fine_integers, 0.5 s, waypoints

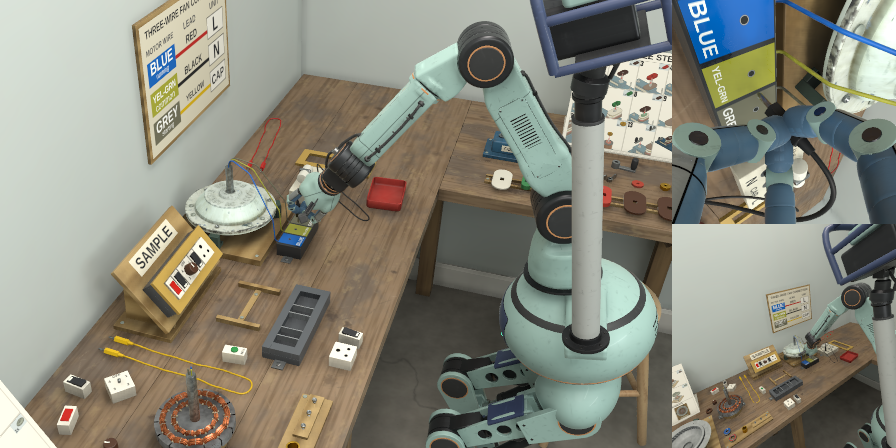R 532 -12 874, 54 -35 -77, 60 -48 64, 0, tips 0 -4 143, 10 2 145, -9 2 145. Base. Camera 86 1452 1894, 20 -80 -57, -96 -26 3
53155,-1174,87419,22420,11169,4610,0,0,-361,14252,954,235,14474,-936,165,14525,0,0,0

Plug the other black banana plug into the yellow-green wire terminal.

53484,-855,85945,21275,11462,4822,2554,0,1342,13047,-1986,-1162,12027,2120,-1227,11975,0,1,0
